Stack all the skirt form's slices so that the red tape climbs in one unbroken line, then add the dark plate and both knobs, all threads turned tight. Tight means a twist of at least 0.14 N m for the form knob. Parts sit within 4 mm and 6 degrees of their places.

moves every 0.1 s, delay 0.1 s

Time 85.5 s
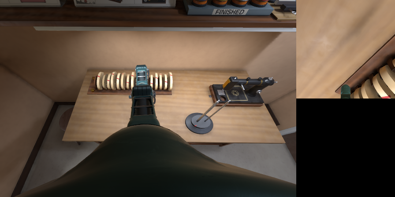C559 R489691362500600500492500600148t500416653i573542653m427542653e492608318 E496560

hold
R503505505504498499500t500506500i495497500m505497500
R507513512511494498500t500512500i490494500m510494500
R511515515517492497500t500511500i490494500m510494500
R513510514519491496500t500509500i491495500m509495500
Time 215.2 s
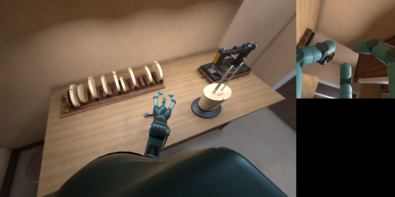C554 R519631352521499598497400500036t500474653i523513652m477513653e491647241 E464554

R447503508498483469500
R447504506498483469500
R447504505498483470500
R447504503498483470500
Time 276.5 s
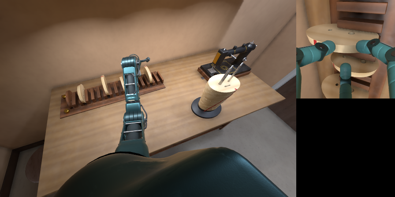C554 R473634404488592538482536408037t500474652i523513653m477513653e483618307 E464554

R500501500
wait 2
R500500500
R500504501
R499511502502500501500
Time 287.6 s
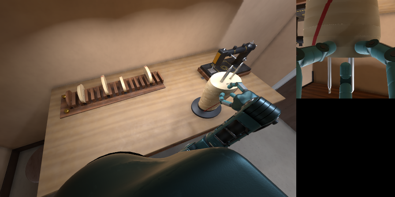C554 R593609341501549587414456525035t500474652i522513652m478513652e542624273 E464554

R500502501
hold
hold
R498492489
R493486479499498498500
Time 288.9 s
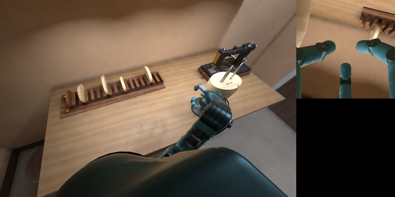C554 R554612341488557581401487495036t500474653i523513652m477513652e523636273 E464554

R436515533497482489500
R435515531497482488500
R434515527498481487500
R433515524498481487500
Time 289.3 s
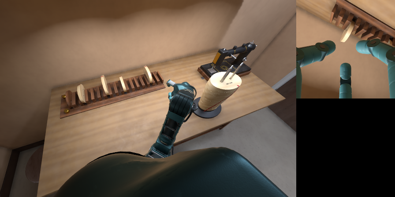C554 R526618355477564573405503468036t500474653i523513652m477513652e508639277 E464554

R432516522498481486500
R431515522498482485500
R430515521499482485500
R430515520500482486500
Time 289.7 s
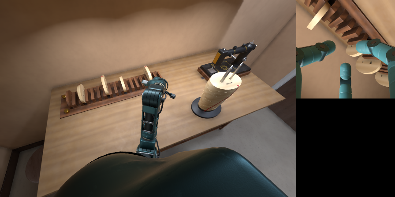C554 R497625365473572564420520444036t500474653i523513652m477513652e495640278 E464554

R430516519500483486500
R431516518500484485500
R430516517501484485500
R430516515501484485500
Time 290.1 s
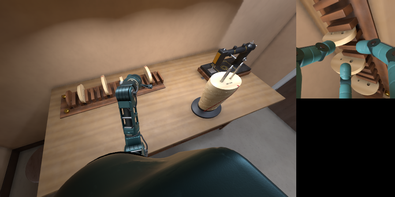C554 R468632372475578557443535426036t500474653i523513652m477513652e483639280 E464554

R431515513501485485500
R435513511502486486500
R447510508502488489500
R463507505501491492500
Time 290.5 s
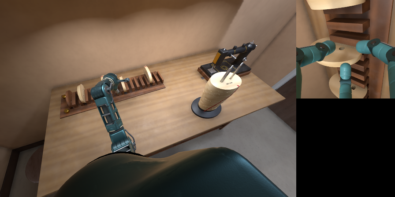C554 R438639378481583553470546417036t500474653i523513652m477513652e470635283 E464554

R481503503
R494501501501499499500
hold
R501500500
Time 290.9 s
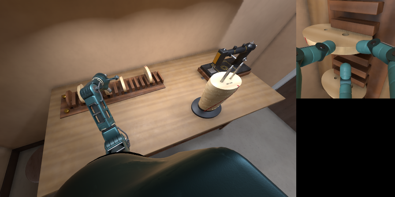C554 R428641379483583553480550415036t500474653i523513652m477513652e465632284 E464554

hold
hold
R501500500
R501500501
hold
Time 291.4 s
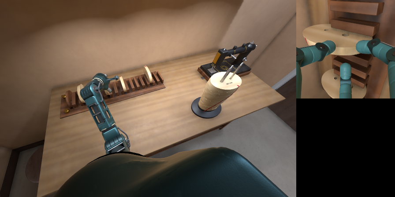C554 R428641379483583553480550416036t500474653i523513652m477513652e466632284 E464554

hold
hold
R501498500
R501491500e501491500
R500482500e501482500
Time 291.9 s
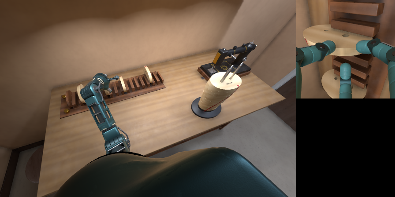C554 R429641380483583553480550415036t500474653i523513652m477513652e466632285 E464554

R500476499e500477501
R500476499e500478501
R500479500e500479501
R500486500e501482499
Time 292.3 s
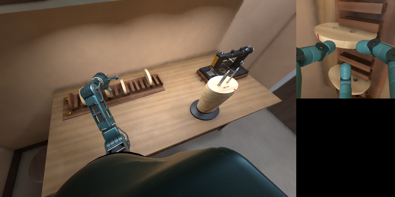C554 R429640379483583553480550416036t500474653i523513652m477513652e465632285 E464554

R500494500
hold
hold
hold
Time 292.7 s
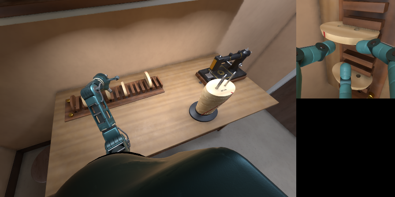C554 R429641379483583553480550415036t500474653i523513652m477513652e466633284 E464554

hold
R499512502499499500500
R499524504
R499531505
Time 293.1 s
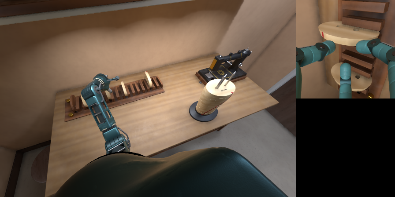C554 R428644380483584552481549415036t500474653i523513652m477513652e466633284 E464554

R498529506500500501500
R498523506
R498516507
R497512507
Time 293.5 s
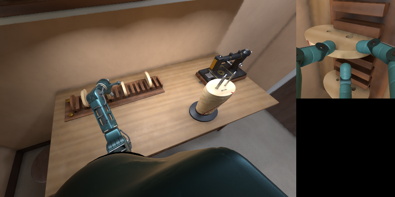C554 R427655382482584552481548415036t500474653i523513652m477513652e467634283 E464554

R497511506
R498506504
hold
hold
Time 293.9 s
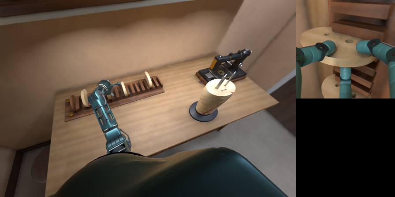C554 R427659385482584552481549415036t500474653i523513652m477513652e467633284 E464554

hold
Rt500505500i497498500m504498500
hold
Rt500505500m504498500
R501500500t500506500i497498500m504498500
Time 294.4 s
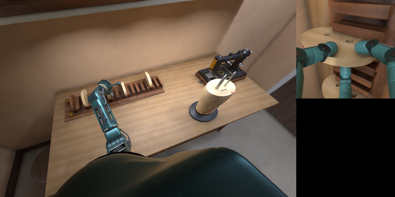C554 R427659385482584552481549415030t500478653i521512652m480512652e467633284 E464554

R500500500500499500500i497498501m504498500
R500500500t500506500i497498501m501500500
R500501500499499501500t500507499i496498500
R500501500499499501500t500507499i495497499m500500499
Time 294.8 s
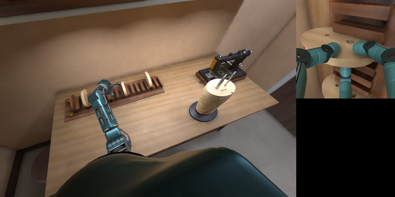C554 R427659385481584552481549415025t500481654i518510653m481511653e467633284 E464554

R500500501499498501500t500508499i495497500
R501500501500498501500t500508499i499500500
R501500501500497502500t500508499
R501501500499497502500t500508498
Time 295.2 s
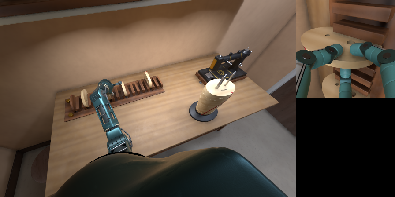C554 R427659385479584551482548414020t500487654i514508653m479512653e468633285 E464554

R501501500499497502500t500505498i498499499
R501501501499497502500t500515492i484491492m517490492
Rt500525484i471483480m531482481
Rt500531477i466481471m540477470
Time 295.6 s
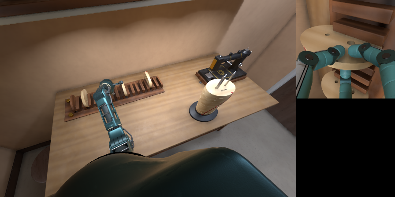C554 R428659386474584548485546412012t500492652i508505649m478513653e469633285 E464554

R500500500500499500500t500525482i475486478m537479474
R500499499t500526480i473484475m540477470
R502493493501499501500t500524482i475486478m537478473
R505486485503500502500t500521485i478487482m534480477
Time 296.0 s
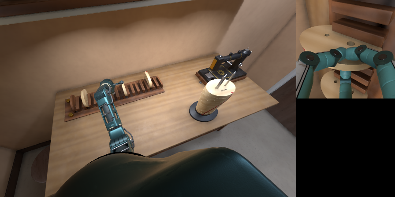C554 R428659385474584548486546412009t500495651i506503648m478513653e470633285 E464554

R508478477505500502500t500522485i477487481m535480476
R511472471507500503500t500521485i478487482m534480477
R522468470507503505500t500520487i480489484m532481479
R535468473507506509500t500522485i477487481m535480476
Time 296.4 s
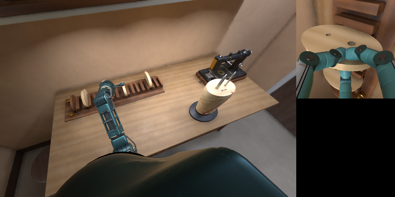C554 R432649375470578555483552416009t500494651i506503648m478513653e474639277 E464554

R550471483507510513500t500525482i474485477m538478472
R562474491507513516500t500526480i473484475m540477470
R566474494506515517500
R565474493506516517500t500526481
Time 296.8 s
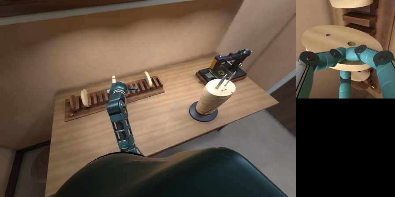C554 R454637369465566567460554426008t500495650i506503648m478513653e483644266 E464554

R564473493507516517500
R564473492507516516500
R564473491507516516500
R564475490507516515500
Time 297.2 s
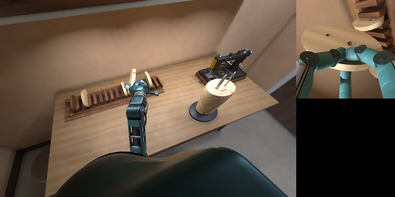C554 R482625366468551580432547443008t500495650i506503648m478513653e490646260 E464554

R564476489508516515500
R564477487508516515500
R563478486508517515500
R563478485508517515500
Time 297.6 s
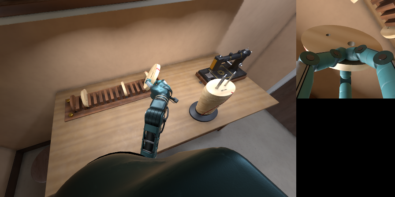C554 R509614361478535591412534466008t500495650i506503648m478513653e494646257 E464554

R563478484509516515500i475485477
R563477483510515514500i474485477m524486481
R559476483510515513500t500496503i506503505m492505506
R537484489507510508500t500499503i503502505m495503506
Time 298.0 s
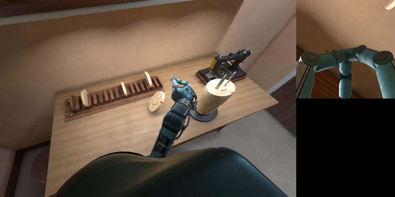C554 R537604355493518598402516490000t500497650i505503648m493504647e500646258 E464554

R513494496m496502505
Ri499499502m500500502
Ri496498500m503498500
R500500500500500500500m504498500
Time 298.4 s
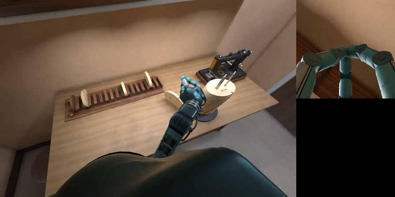C554 R543601353498514599401512497003t500494653i508505653m488507652e503645260 E464554

Ri496498500m504498500
Rm504498500
Ri496498499m505497500
Rm505497500
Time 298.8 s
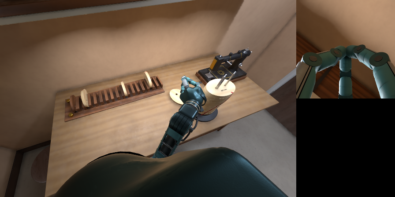C554 R543601353498514599401512497000t500493654i507504654m491505653e502645260 E464554

Rt500506497i493496496m505497497
Rt500506497i493496497m504498497
Rt500505497i494496497
Rt500506497i493496496m504497497
hold
R500501503499500500500t500504498i495497497m504498498
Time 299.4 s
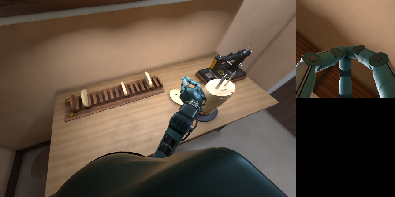C554 R543601353498514599401512497000t500493654i506504654m492504653e502645260 E464554

R502508515494498498500t500483505i514508505m486508505
R505516529488497495500t500447506i546527506m455526506
R507522543481496493500t500429500i561535501m442534502
R508526551476494492500t500446496i554531494m448530495
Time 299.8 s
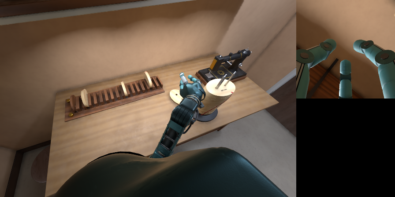C554 R545606361496526597402516492058t500461661i531518660m468518660e505644265 E464554

R508526551474493491500t500467491
R508524547473493490500t500486495i513508494
R508521540472493490500t500493497
R508519534472493491500
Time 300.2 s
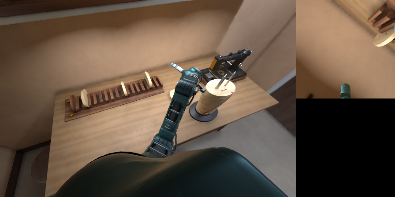C554 R548618382493561579406523475148t500415653i572542653m428541653e513633285 E464554

R509517527472493492500t500501500
R509515521472493493500
R510513513473493493500
R510512507473492494500
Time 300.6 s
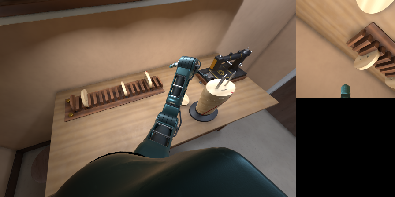C554 R551626392494588547412518456148t500415652i573542652m427542653e517616304 E464554

R510509500473491494500
R509507495474492495500
R506505493479493496500
R504503493485494497500
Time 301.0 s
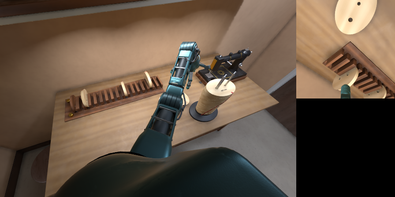C554 R556630390498599510420505441148t500415652i573542652m427542653e520598315 E464554

R502501496492497499500
hold
hold
hold
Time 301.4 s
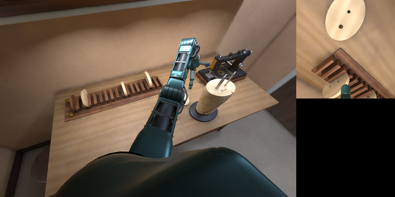C554 R556630389500600500422500437148t500415652i573542652m427542653e520591319 E464554

hold
hold
R499501499
hold
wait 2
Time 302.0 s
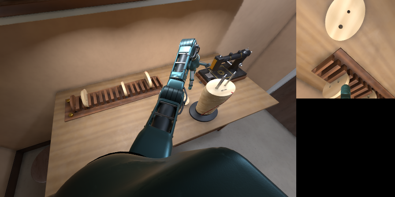C554 R556630388500600500422500437148t500415652i573542652m427542653e520591318 E464554

hold
R500504500e499506500
R500511500e499513500
R500518500e499519500
R500523500e499523499
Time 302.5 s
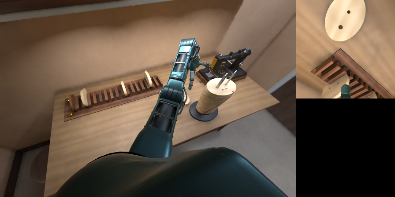C554 R556630388500600500422500437148t500415652i573542652m427542653e520591318 E464554

R500528500e499526499
R500529500e499526499
R500526500e499525499
R500523500e499524500
